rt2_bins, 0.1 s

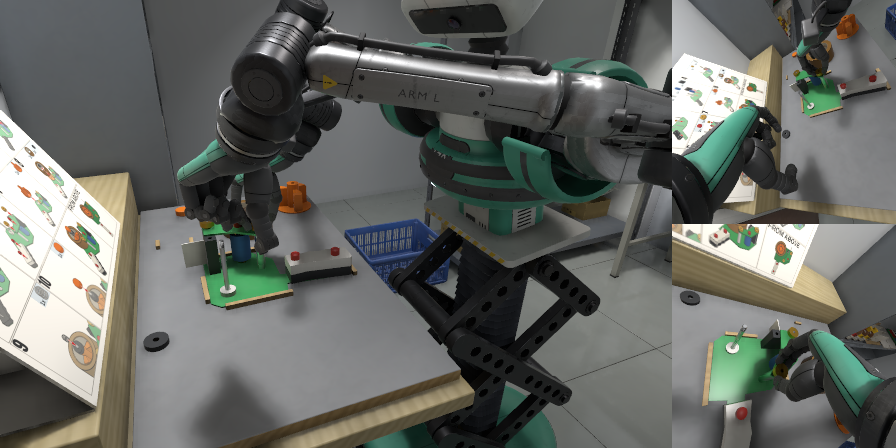R 464 -49 113, 1 2 -100, 84 -54 0, 17, tips 14 32 124, 24 63 125, 6 64 125, -10 43 56, -22 42 51. L 526 199 212, 1 -1 -100, -35 94 -1, 37, tips 15 -11 113, 15 -83 114, 7 -44 74, -10 -40 66, -21 -39 60. Base. Camera 587 643 440, -33 -84 -43, -93 36 -1

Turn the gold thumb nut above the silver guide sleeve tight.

0 129 128 128 128 128 85 249 128 128 128 128 128 128 128 128 128 128 128 128 128 128 128 128 128 128 128 128 128 156 128 128 128 128 128 128 128 128 128 128 128 128 128 128 128 128 128 128
